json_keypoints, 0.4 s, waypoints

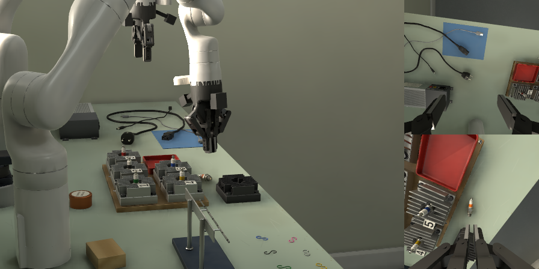R 494 -13 97, 3 -13 -99, 95 31 -1, 6. L 432 357 260, 0 0 -100, 0 -100 0, 85. Camera -68 -1460 511, 34 91 -25, 94 -35 1
{"right": {"points": [489.9, 3.3, 216.3, 481.6, -16.8, 97.5, 506.6, -8.5, 97.3]}, "left": {"points": [432.3, 356.7, 380.0, 432.2, 304.0, 260.0, 432.3, 409.4, 260.0]}}

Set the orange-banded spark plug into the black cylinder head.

{"right": {"points": [474.3, 64.8, 180.4, 461.9, 16.7, 69.0, 504.8, 26.5, 68.7]}, "left": {"points": [432.3, 356.6, 380.0, 432.3, 303.9, 260.0, 432.4, 409.3, 260.0]}}
